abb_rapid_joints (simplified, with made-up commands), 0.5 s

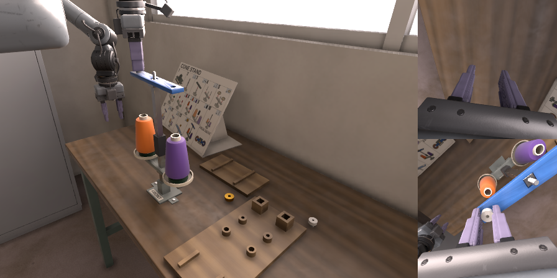R joints 116 -8 -102 112 -66 18 59, 284 98 372, 0 0 -100, -46 -89 0, 21. L joints 81 76 -123 120 -53 -22 30, 282 382 131, 0 0 -100, 99 -13 0, 42. Torso joints 513. Base. Camera -9 -592 528, 54 70 -46, 80 -61 1
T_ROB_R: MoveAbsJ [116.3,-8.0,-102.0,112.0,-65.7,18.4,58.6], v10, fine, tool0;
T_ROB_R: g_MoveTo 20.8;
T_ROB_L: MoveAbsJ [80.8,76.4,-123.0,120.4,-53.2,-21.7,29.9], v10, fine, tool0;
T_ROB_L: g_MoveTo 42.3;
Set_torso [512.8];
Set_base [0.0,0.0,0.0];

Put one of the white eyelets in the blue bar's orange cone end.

T_ROB_R: MoveAbsJ [115.8,-8.2,-102.4,112.0,-65.5,17.7,58.6], v10, fine, tool0;
T_ROB_R: g_MoveTo 30.9;
